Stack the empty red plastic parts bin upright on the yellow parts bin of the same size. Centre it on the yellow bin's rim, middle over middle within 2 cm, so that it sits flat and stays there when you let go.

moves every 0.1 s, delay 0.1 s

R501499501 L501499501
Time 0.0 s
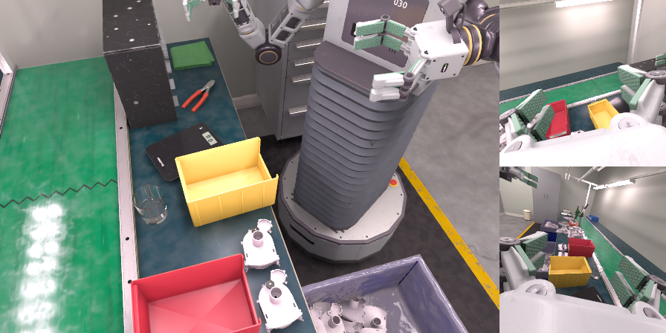C551 R474614472502515401400507499112e517691555 L546587378401515498496487599112e683637367

L498502499500500499500
L494508496500500497500
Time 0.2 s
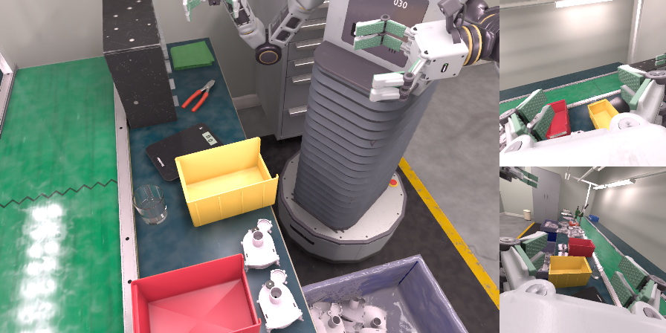C551 R474614472502515401400507499112e517691555 L545587378401515498496487599112e683637367

L487517491500499494500
L479526486500498491500
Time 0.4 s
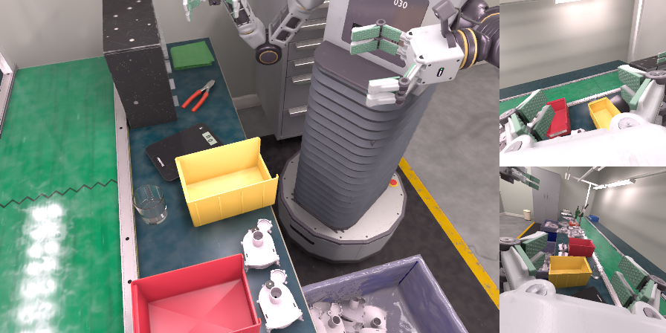C551 R474614472502515401400507499112e517691555 L543590376402518498495487599112e682637366

L474532483500498489500
L472535482500498488500
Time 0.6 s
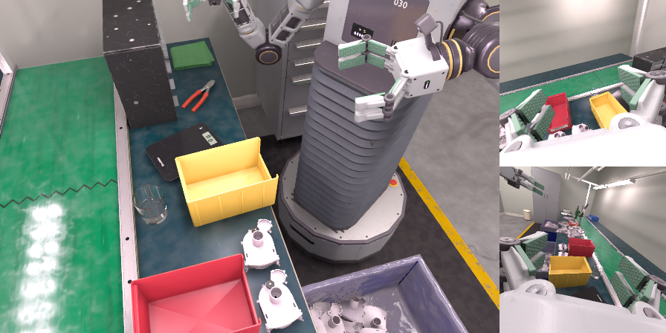C551 R474614472502515401400507499112e517691555 L538597373403525496493488599112e677638364

L471537481500498487500
L471537481500498487500
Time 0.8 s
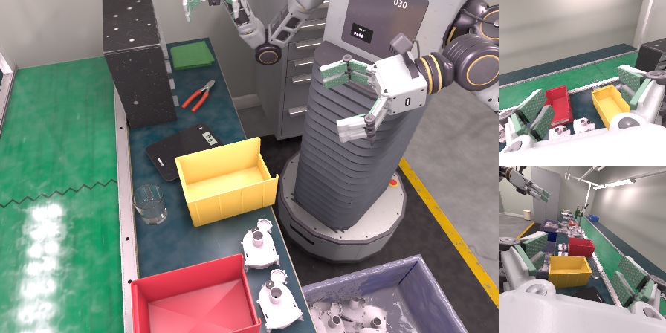C551 R474614472502515401400507499112e517691555 L531605368406534495491488599112e670640362

L471537481500498487500
L472537481500497487500
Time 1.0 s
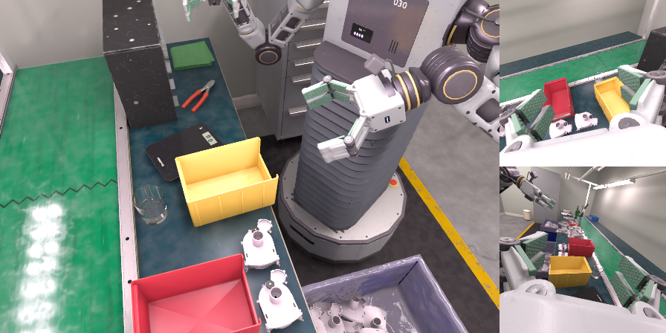C551 R474614472502515401400507499112e517691555 L525613364410543494488489599112e663642361

L472537480500497488500
L471537480500498488478
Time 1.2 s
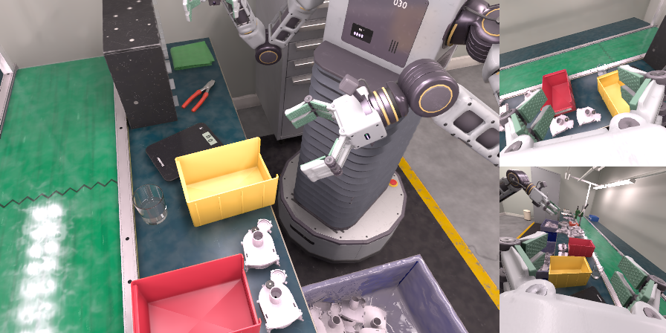C551 R474614472502515401400507499112e517691555 L518622360415552493486490598112e655643360

L472537481500498487500
L472537481500497487500
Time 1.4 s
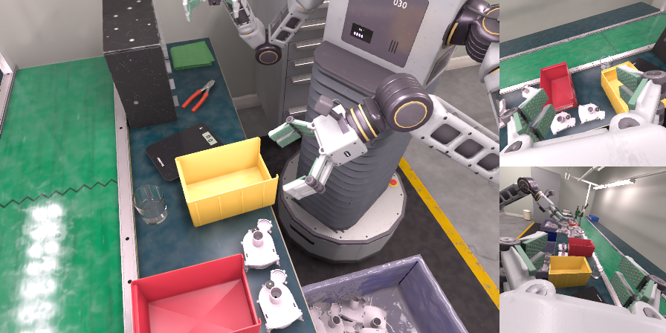C551 R474614472502515401400507499112e517691555 L511630355420560492484492598103e648644360

L472536481500497488500
R501498501 L472536480500498488500
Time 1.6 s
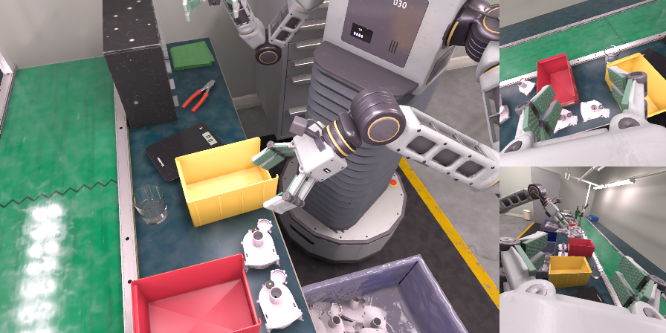C551 R474614472502515401400507499112e517691555 L505639351427567490481493598090e640644360

L472536480500498488500
L472537480500497487500
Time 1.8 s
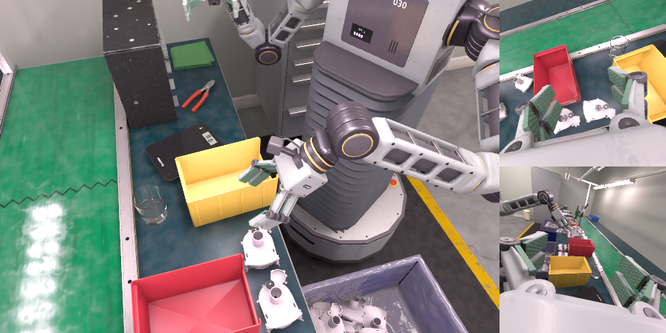C551 R473614472502515401400507499112e517691555 L498647346434574490480495598090e632643360

L472536481500497488500
L473535482500498490500
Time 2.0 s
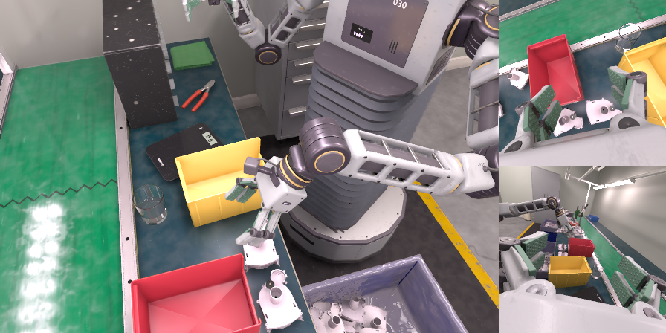C551 R473614472502515401400507499112e517691555 L492655342441580489477497597090e623642362

L474534482499498492500
L475532482499499494500
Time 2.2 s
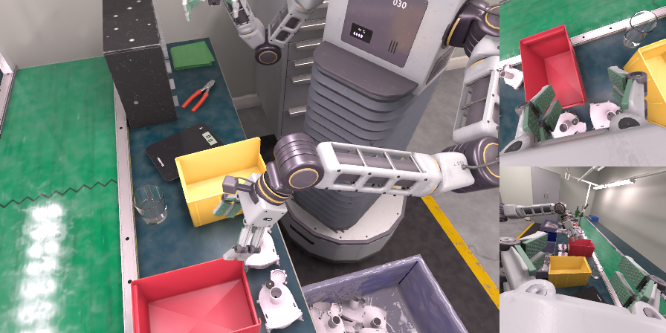C551 R473614472502515401400507499112e517691555 L485664338448585489476499597090e614640364

L479527485500499497500
L486519489
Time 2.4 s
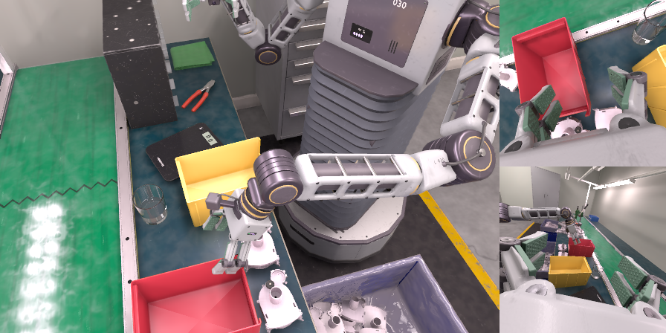C551 R473614472502515401400507499112e517691555 L480671334452587488476500597090e605639368

L493510494
L498503497
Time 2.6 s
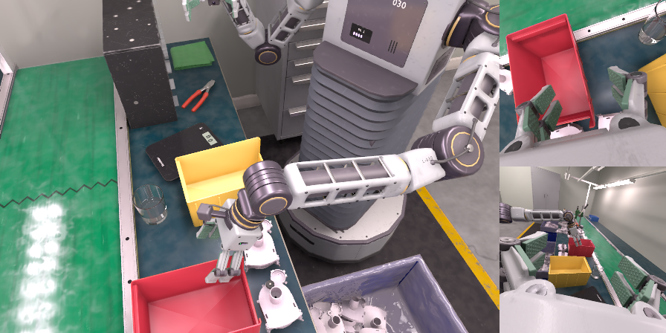C551 R473614472502515401400507499112e517691555 L477675333452587488475500597090e600638370

hold
hold
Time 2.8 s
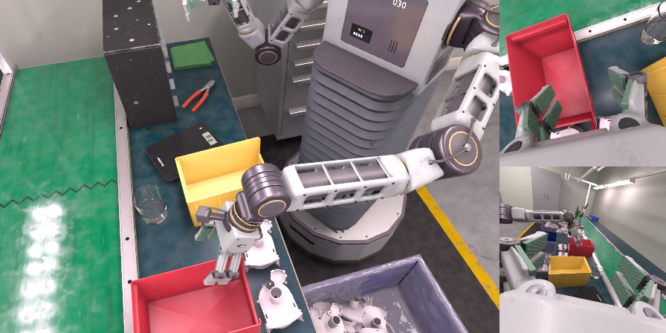C551 R473614472502515401400507499112e517691555 L476675332452587488475500597090e600638371

L502498501500500500500
hold
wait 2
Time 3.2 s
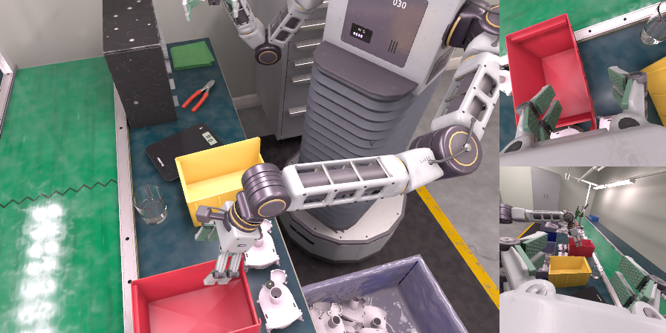C551 R473614472502515401400507499112e517691555 L476675332452587488475500597090e600638371

hold
L503497500
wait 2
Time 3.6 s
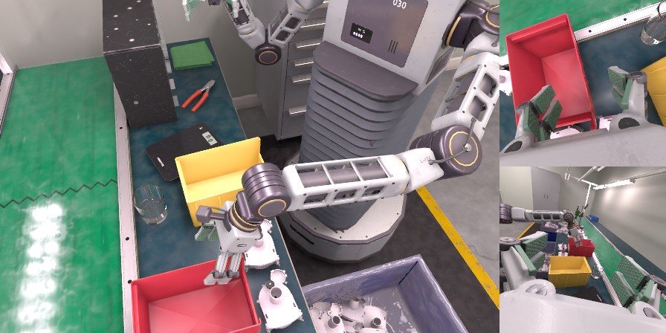C551 R473614472502515401400507499112e517691555 L477675332452587488475500597090e600638371

hold
L496506499499500502500
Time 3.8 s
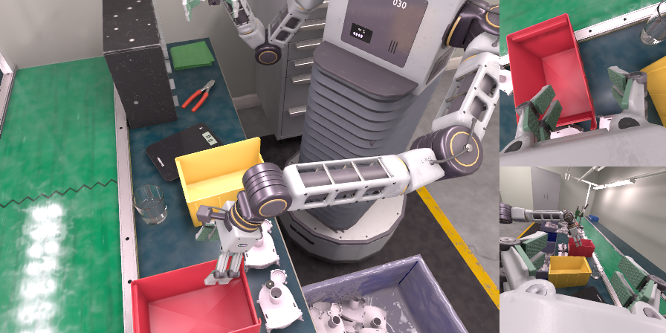C551 R473614472502515401400507499112e517691555 L477675332452587488475500597090e600638370

L490515498499500504460
L484526498499500506500
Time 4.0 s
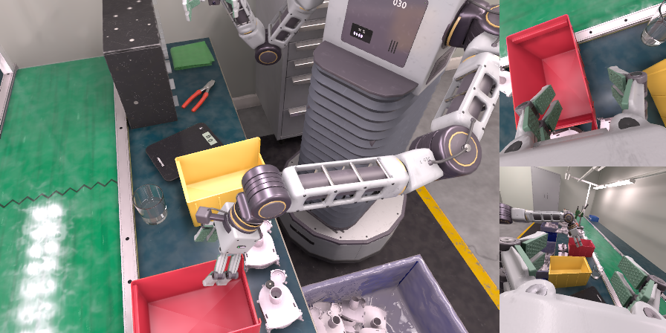C551 R473614472502515401400507499112e517691555 L475677332450586487475500597090e600639371

L481529497498500507460
L484525498498500505460
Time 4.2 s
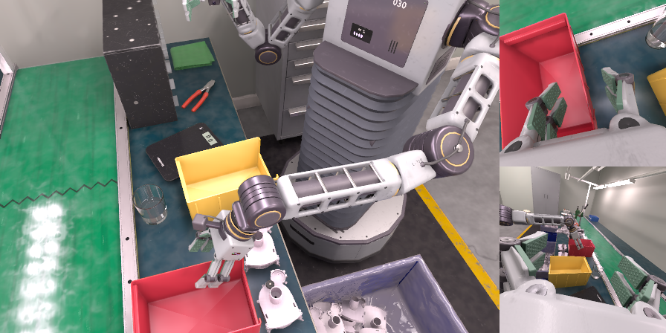C551 R473614472502515401400507499112e517691555 L471683331447583487475500597063e597640373

L490516499499500503465
L496506500
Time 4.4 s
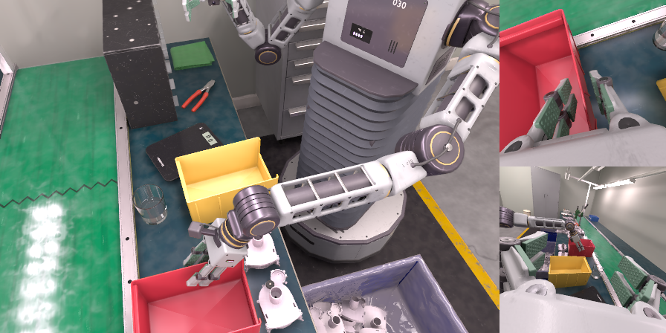C551 R473614472502515401400507499112e517691555 L467688331444582486476500597029e594642376

hold
hold
